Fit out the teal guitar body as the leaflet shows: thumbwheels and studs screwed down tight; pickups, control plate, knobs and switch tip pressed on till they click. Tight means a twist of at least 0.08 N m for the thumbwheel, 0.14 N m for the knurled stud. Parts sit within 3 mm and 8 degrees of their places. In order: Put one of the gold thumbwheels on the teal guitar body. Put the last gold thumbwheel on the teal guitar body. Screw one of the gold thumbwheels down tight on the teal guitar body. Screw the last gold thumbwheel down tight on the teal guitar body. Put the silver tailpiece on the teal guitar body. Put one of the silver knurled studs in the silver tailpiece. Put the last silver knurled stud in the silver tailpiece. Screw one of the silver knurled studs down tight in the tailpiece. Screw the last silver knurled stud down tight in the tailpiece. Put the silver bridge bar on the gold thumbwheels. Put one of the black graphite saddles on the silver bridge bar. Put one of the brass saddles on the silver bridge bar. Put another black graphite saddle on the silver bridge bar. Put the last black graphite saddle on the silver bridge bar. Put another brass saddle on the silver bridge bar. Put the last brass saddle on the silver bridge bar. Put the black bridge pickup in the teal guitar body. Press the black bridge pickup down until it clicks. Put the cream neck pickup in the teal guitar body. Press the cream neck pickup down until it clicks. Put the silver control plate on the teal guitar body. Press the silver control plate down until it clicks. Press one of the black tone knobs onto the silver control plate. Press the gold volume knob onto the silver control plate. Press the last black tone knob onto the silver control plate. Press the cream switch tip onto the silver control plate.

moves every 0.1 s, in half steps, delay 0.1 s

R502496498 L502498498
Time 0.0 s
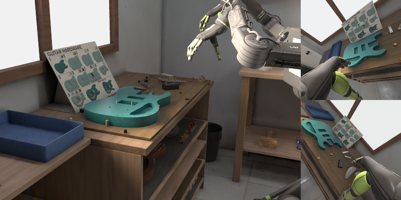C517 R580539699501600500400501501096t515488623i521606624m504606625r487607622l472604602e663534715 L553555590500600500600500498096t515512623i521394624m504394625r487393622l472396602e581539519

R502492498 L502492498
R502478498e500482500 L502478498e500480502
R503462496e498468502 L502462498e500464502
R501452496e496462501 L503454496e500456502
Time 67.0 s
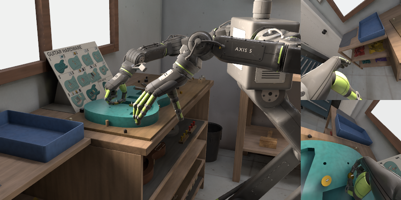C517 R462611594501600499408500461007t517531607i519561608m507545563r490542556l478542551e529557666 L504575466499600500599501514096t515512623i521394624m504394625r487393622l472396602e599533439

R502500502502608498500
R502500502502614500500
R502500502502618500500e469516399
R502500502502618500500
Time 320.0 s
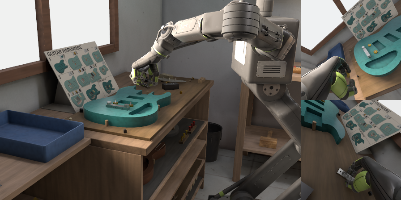C517 R493617712501600500409501458014t515533624i524561625m506561625r490540565l479539559e584543720 L493575546500600500595500470011t517472606i517435608m507456574r490460566l479461559e556513474

R502492498m500493497r500500497 L502498472500494500500
R502484498i499492497m500492496r500500497l501501497 L503498446500488500500
R500472498r500500497 L504498424500486500500
R503460496r500500497l500500498 L505498418500484500500
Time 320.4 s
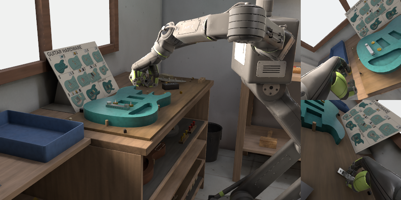C517 R493615712501600500409501458012t515534624i524561625m507561625r490540561l479539555e584543721 L493575536500600500597500476011t517472606i517435608m507456574r490460566l479461559e562516469

R503442496m499492497r500500497l500500498 L505500434500488500500
R501430496 L503498458500492500500
R497426479500498500500r500501497l500501498 L501498480
R494428457500494500500
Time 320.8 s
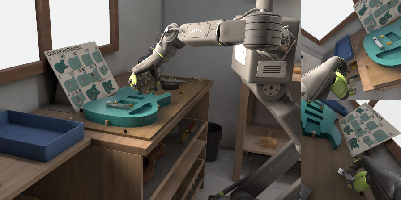C517 R492601710501600500409501458012t515534624i524561625m506561625r491540559l479540553e586540721 L493575526500600500599500483011t517472606i517435608m507456574r490460566l479461559e568518465

R488440426500486500500
R483458397500482500500r499501499l500501499
R480476378500480500500e455498488
R480488372500478500500 Le502496500
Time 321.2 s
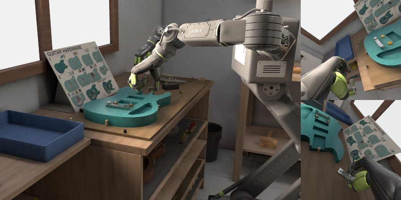C517 R488593690501600500415501447012t515534624i524561625m506561625r490542557l478541552e580539720 L493575526500600500599500483011t517472606i517435608m507456574r490460566l479461559e568519465

R480494372500476500500r500501499l500501499
R480498372500478500500
R478498372498478500500
R478496372498478500500
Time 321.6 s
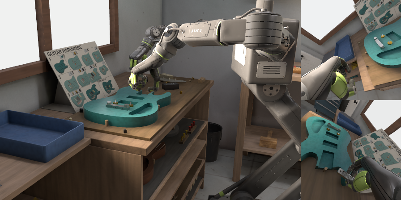C517 R483592662501600499425501433012t515534624i524561625m506561625r490542556l478542551e566541714 L493575526500600500599500483011t517472606i517435608m507456574r490460566l479461559e568518465

R480496372500478502500
R480496372500478502500e425502444
R480498372500478500500e424498436
R478496374500478500500
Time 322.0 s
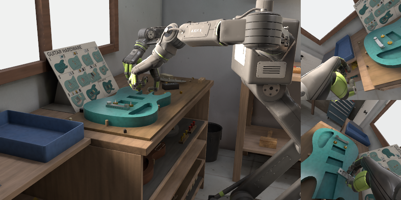C517 R478592634501600500438501422012t515534624i524561625m506561625r490542556l478542551e550541702 L493575526500600500599500483011t517472606i517435608m507456574r490460566l479461559e568518465

R480498374500478502500
R480496374498478502500
R480502374498478500500e440508403
R481508381500478500500e447506398
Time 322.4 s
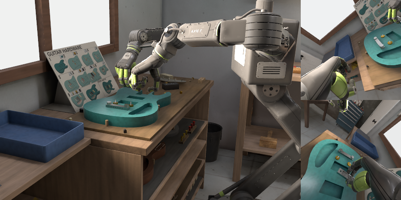C517 R473593607502600499452500412012t515534624i524561625m506561625r490542556l478542551e535543683 L493575526500600500599500483011t517472606i517435608m507456574r490460566l479461559e568518465

R486518403500482502500e463512414
R490526434500488502500e478518437
R496524467e489512464
R499516490
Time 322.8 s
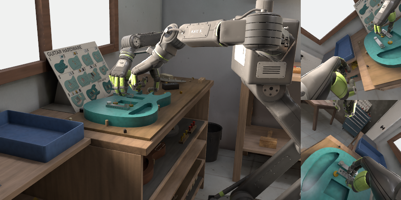C517 R470598591502600500460501408012t515534624i524561625m506561625r490542556l478542551e529546668 L493575526500600500599500483011t517472606i517435608m507456574r490460566l479461559e568518465

R502508500498500502500
hold
hold
R502496502
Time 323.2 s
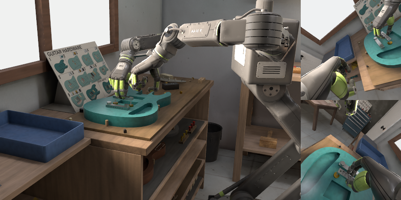C517 R470599591501600499460500408012t515534624i524561625m506561625r490542556l478542551e529547668 L493575526500600500599500483011t517472606i517435608m507456574r490460566l479461559e568518465

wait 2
R501496504 L503496504
R501496506
L501496504
hold
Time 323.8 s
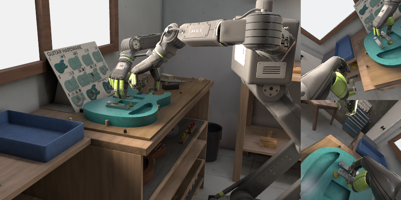C517 R470599591501600499460500408012t515534624i524561625m506561625r490542556l478542551e529546669 L493575526500600500599500483011t517472606i517435608m507456574r490460566l479461559e568518465

L502498502
hold
hold
R504500503500498500500
R504502503
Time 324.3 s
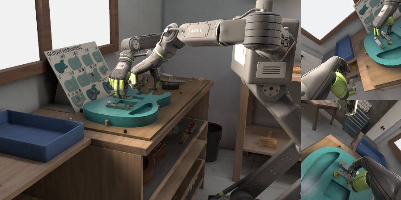C517 R470599591501600499461500408012t515534624i524561625m506561625r490542556l478542551e529547669 L493575526500600500599500483011t517472606i517435608m507456574r490460566l479461559e568518465

R502504502
R502504502
R502504502
R502502502
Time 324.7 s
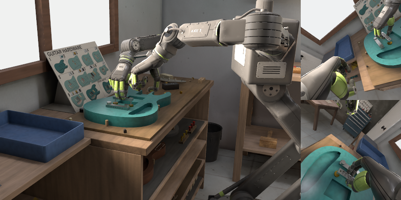C517 R470601591501600499461500408012t515534624i524561625m506561625r490542556l478542551e530547668 L493575526500600500599500483011t517472606i517435608m507456574r490460566l479461559e568518465

R502502502
R502502502
R502504502
hold
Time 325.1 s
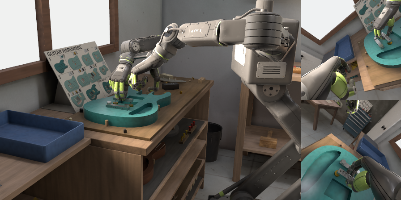C517 R470602591501600499461500408012t515534624i524561625m506561625r490542556l478542551e530548668 L493575526500600500599500483011t517472606i517435608m507456574r490460566l479461559e568518465

hold
hold
R504508503
R504516503
R502514502
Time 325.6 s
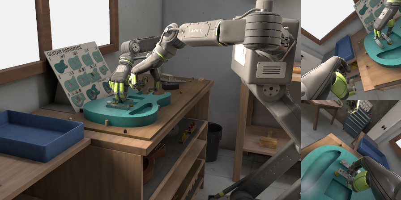C517 R470604591501600499461500408012t515534624i524561625m506561625r490542556l478542551e530549668 L493575526500600500599500483011t517472606i517435608m507456574r490460566l479461559e568518465

R502506502
hold
hold
hold
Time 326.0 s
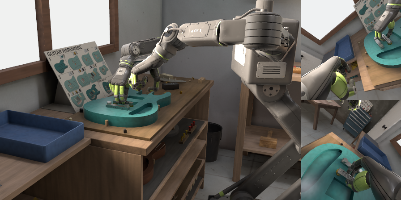C517 R470605591501600499461500408012t515534624i524561625m506561625r490542556l478542551e530550668 L493575526500600500599500483011t517472606i517435608m507456574r490460566l479461559e568518465

hold
R502498500
R502500500
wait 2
Rt500512496i499494498m500494497r500501500
R502498502t500504499i500498499m500498499r500501500
Rt500499500i500501500m500501500r500499500
Rt500497500i500503500m500503500r500499500
Rt500495500i500505500m500505500
hold
Ri500502500r500499502l500499501
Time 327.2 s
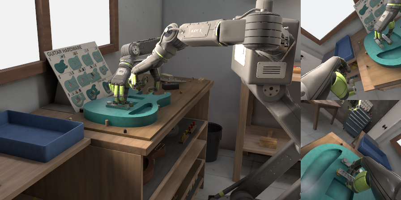C517 R470605591501600499461500408020t515529624i524565625m506565625r490542556l478542551e530550668 L493575526500600500599500483011t517472606i517435608m507456574r490460566l479461559e568518465

R504494501t500498500i500501500r500499506l501497503
R504480501l500499504
R502464502l500499503
R502454502r500500502l500501504
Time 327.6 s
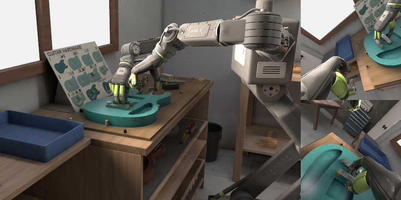C517 R470603591501600499461500408024t515527624i524566625m506566625r490541561l478540554e530548668 L493575526500600500599500483011t517472606i517435608m507456574r490460566l479461559e568518465

R504454503r500500502l501499504
R502470502r500500502l501499504
Rr500500502
R502498500r500500502
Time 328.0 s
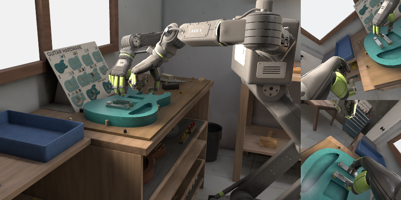C517 R470596592501600499461500408024t515527624i524566625m506566625r490541564l479539559e529546669 L493575526500600500599500483011t517472606i517435608m507456574r490460566l479461559e568518465

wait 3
Rt500499500i499502501
Rt500491502i498512503m499493496
Rt500477502i497525502m499481478
Rt500469500i494532499m500479462
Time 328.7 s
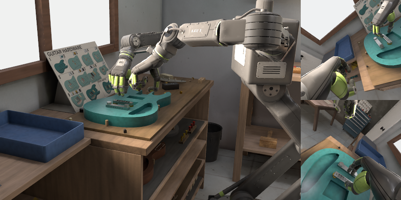C517 R470596591501600499461500408031t515522625i523574627m506562623r490541565l479539559e529546669 L493575526500600500599500483011t517472606i517435608m507456574r490460566l479461559e568518465

Rt500470497i495526497m500485460
Ri496516496m500496475
Ri496506498m501500487
Rm501500493
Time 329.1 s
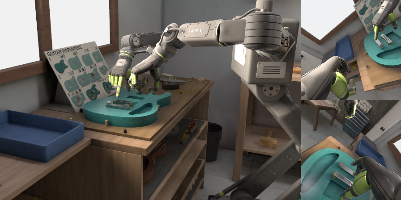C517 R470596591501600499461500408068t515490624i518603625m505544580r490541565l479539559e529546669 L493575526500600500599500483011t517472606i517435608m507456574r490460566l479461559e568518465

hold
hold
Rt500511501i500489501 L511498479500496502500
R502496498i500484501 L520498454500490502500
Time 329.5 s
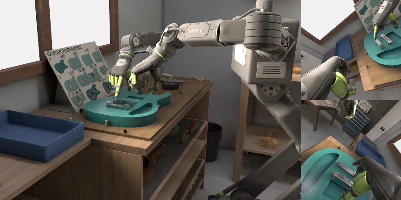C517 R470596591501600499461500408071t515489623i515605624m507543574r490541565l479539559e529546669 L493575526500600500599500483011t517472606i517435608m507456574r490460566l479461559e570519464

R506490485500508502500t500514501i500485501 L532496424500484500500
R508482467500518502500t500511500i500487500 L539496402500480500500
R510484437502532500500t500512500i500486500e488472466 L543498389500478500500
R512488411500544500500t500512500i500488500e482464441 L545498385500478500500
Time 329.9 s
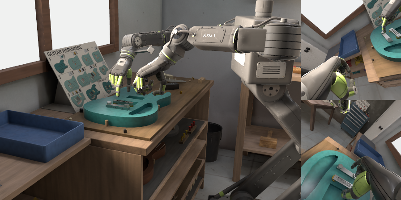C517 R471594586501600499453500412044t515505625i515585625m507543574r490541565l479539559e528542665 L499575508499600501600501496011t517472606i517435608m507456574r490460566l479461559e587528457

R514492393500552500500t500511500i500488500e482470419 L546498383500476500500
R515494389500556500500t500510500i500488500e484478395 L546498383498476498500
R515502387500558500500t500509500i500489500e493488382 L545498385498476498500
R514508391500556502500t500509500i500495500e503506373 L545496385498476500500e562550506
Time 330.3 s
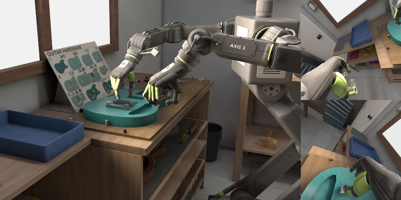C517 R474593563501600500423501436024t515518625i515570625m507543574r490541565l479539559e525537644 L509575482499600501599500513011t517472606i517435608m507456574r490460566l479461559e605539455

R515524403500550502500t500510500i500496500e514528375 L546496383498476500500e558550508
R515542419500542500500t501503499i501495499e523536386 L545500387500476500500e545542510
R509542447498528500500t500504500i500498500 L539496402498480500500e535526509
R505542474500516502500t501504499i501495499 L530496423498484500500e521518507
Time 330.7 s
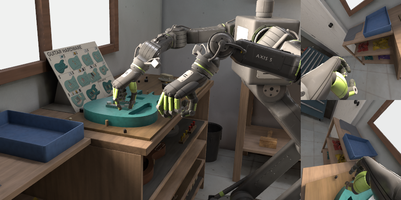C517 R476599542501600500406501465012t515527624i516563625m507543574r490541565l479539559e528543622 L518575456499600501595501531011t517472606i517435608m507456574r490460566l479461559e616548457

R503532494t501511498i501491498m500500497r500500498l500501498e511530475 L521496448498488500500
R502520500500502500500t500502500i500499500m499500500r500500501l500500501e509528489 L514496470498492500500
R502508502i499504501l500500501e505518491 L508496487
Rm500500502
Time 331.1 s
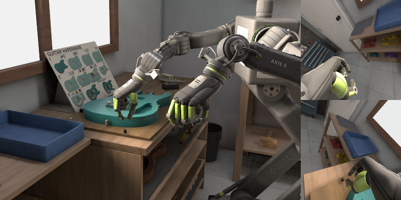C517 R476606540501600500405501470003t516533623i516559624m506543573r490541565l479539559e530548619 L522575446499600501593501538011t517472606i517435608m507456574r490460566l479461559e617549458

hold
Rt500499500
hold
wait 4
R499524504500498500500
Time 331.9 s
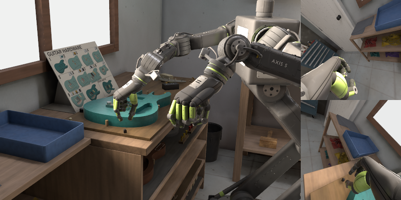C517 R476606540501600500405501469009t515530624i515563625m507543574r490541566l479539560e530548619 L522575446499600500593501538011t517472606i517435608m507456574r490460566l479461559e617549458

R497546506500496500500
R499544504
R500528502
R502520502 L502496502
